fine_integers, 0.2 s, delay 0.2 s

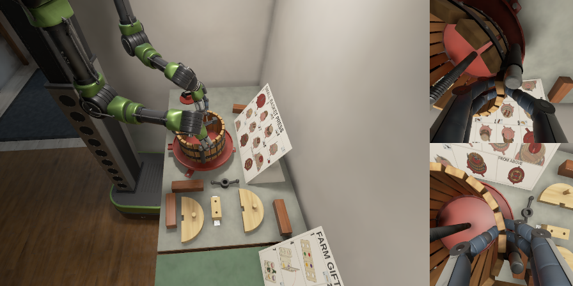R 478 -220 188, 35 7 -93, 40 -91 8, 4, tips 0 -10 144, 12 11 146, -12 11 146. L 455 -19 189, 33 -19 -93, 24 96 -11, 5, tips 0 12 144, 12 -11 146, -12 -11 146. Base. Camera 520 -830 950, -2 63 -78, 100 4 1
47805,-21998,18841,30127,6581,5757,391,0,-1021,14439,1151,1094,14620,-1152,1066,14648,45490,-1927,18854,3127,27619,-2177,547,0,1188,14382,1151,-1068,14616,-1152,-1070,14610,0,0,0

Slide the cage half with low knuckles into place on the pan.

48047,-21976,18214,30199,6543,5481,0,0,1981,12480,1151,-1498,13305,-1152,-1630,13233,45726,-1920,18199,3085,27830,-2212,0,0,-1643,12648,1151,1433,13290,-1151,1453,13244,0,-1,0
